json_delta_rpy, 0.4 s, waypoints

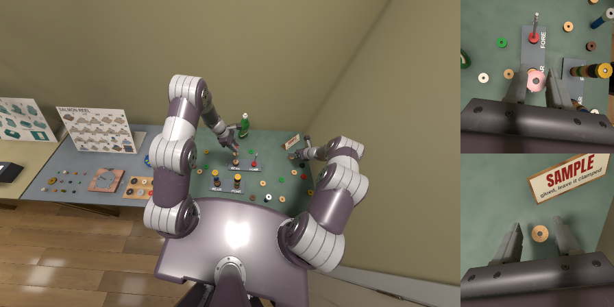R 594 -298 64, 48 33 -82, 57 -82 1, 50. L 469 67 212, 1 -51 -86, -100 0 -1, 31. Base. Camera 11 12 910, 51 10 -86, 18 -98 0

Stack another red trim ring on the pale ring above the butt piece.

{"right": {"position": {"x": 0.0, "y": -0.2, "z": 0.0}}, "left": {"position": {"x": 1.0, "y": -10.8, "z": -6.1}, "rotation": {"roll": 0.0, "pitch": 0.0, "yaw": 0.1}, "grip": 0.30}, "base": {"forward": -0.1, "left": 0.0, "turn_left": 0.0}}
